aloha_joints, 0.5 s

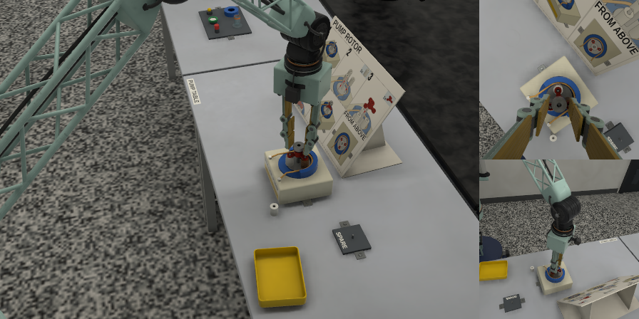R joints -33 55 78 0 47 166, 817 505 144, 0 0 -100, 73 -69 0, 41. Torso joints 207. Camera 437 -581 1140, 14 72 -68, 97 -22 -3
[-0.571, 0.964, 1.353, -0.002, 0.826, 2.901, 0.23, 0.207]

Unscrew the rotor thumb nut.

[-0.571, 0.964, 1.353, -0.003, 0.825, 2.899, 0.02, 0.207]
